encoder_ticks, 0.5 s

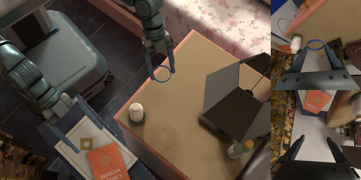R joints -7 3 27 0 -32 0, 678 -89 210, 84 11 -53, -12 99 0, 80. L joints 13 30 47 20 -62 -38, 640 231 139, 53 -19 -83, 35 94 0, 61. Torso joints 448. Camera 917 -79 1019, -30 21 -93, 64 77 -3
1963,3,27,2045,1684,2054,80,2195,30,47,2277,1344,1611,61,448

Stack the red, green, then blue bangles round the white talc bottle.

1964,3,27,2046,1684,2053,80,2068,42,59,2286,1342,1604,54,448
